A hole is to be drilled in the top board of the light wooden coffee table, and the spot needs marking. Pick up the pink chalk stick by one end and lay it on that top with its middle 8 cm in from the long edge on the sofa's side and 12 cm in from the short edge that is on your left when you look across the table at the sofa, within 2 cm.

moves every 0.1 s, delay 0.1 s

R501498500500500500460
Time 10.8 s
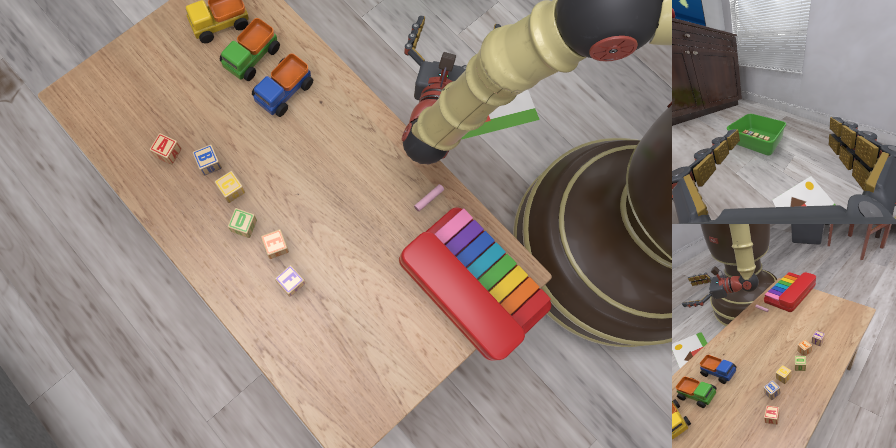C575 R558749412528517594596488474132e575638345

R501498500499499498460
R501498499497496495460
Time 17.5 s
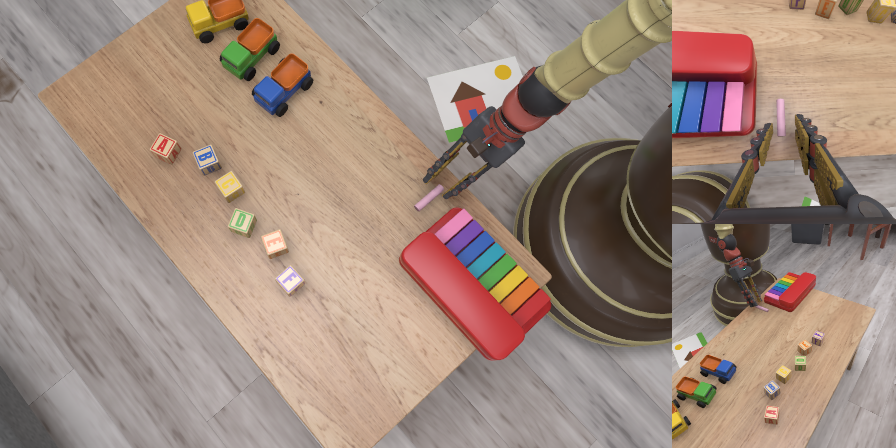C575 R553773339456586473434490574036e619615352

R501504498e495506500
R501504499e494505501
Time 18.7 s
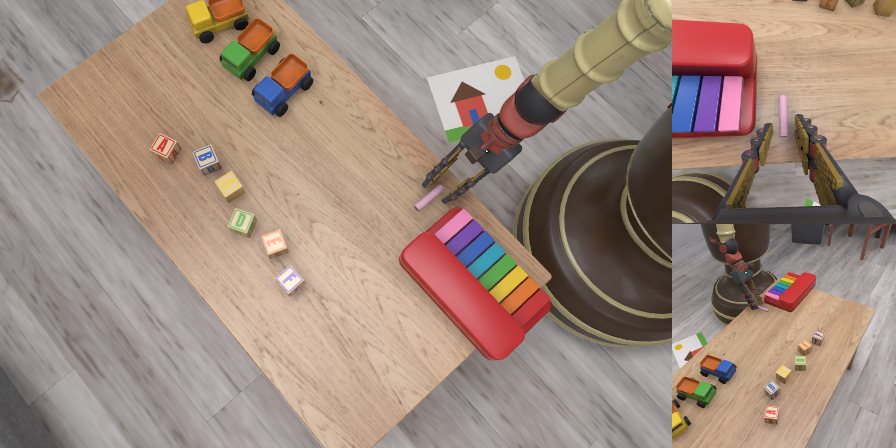C575 R553778339456586473434489574036e617619352

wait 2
R500498500500500500486
R500497500500500500472
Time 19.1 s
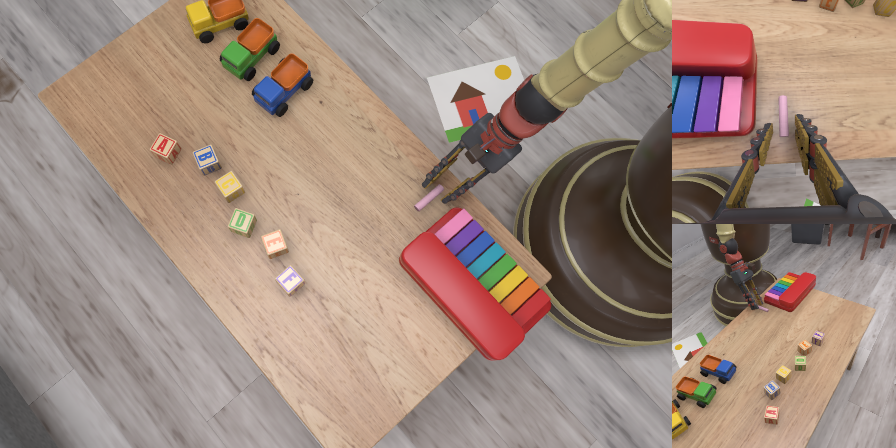C575 R553778339456586473434490574036e617619352

hold
hold
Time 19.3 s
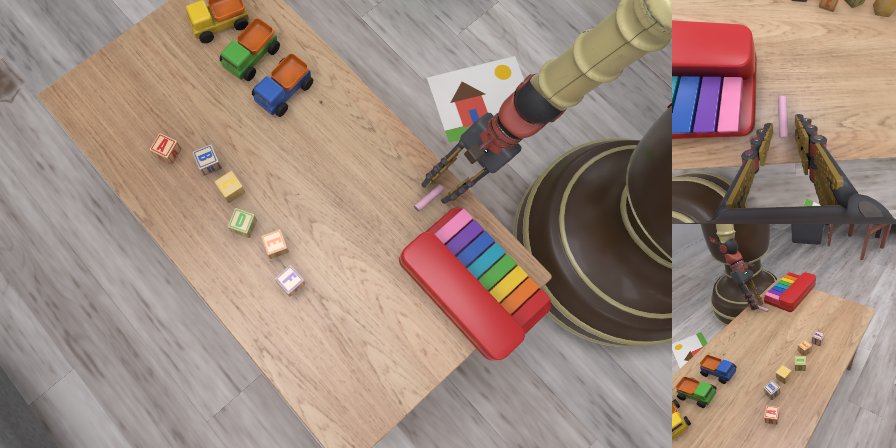C575 R553778339456586473434490574036e616619352

hold
hold
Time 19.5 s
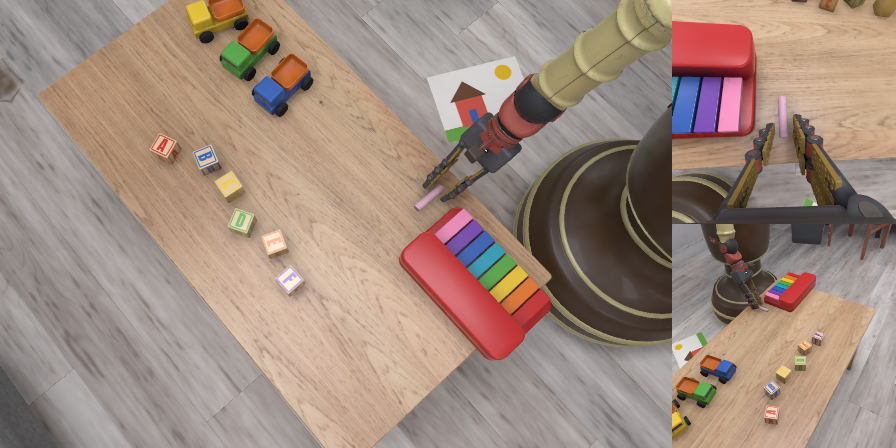C575 R553778339456586473434490574025e616619352

hold
hold
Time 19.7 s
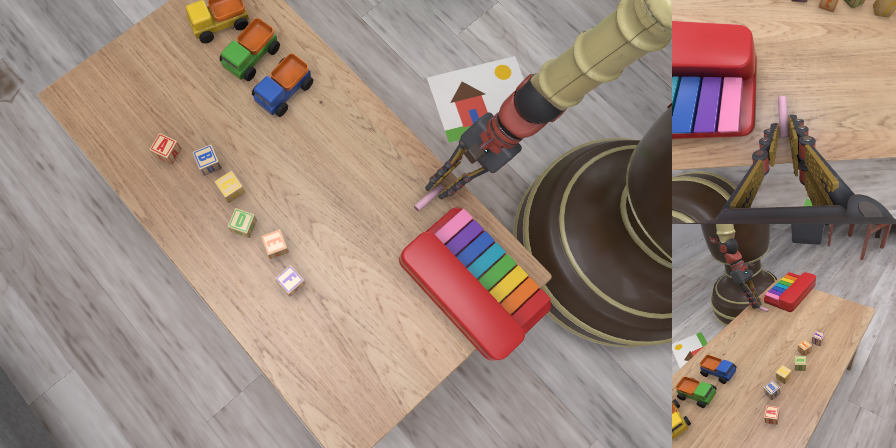C575 R553778339456586473434490574015e616619352

hold
R501498499
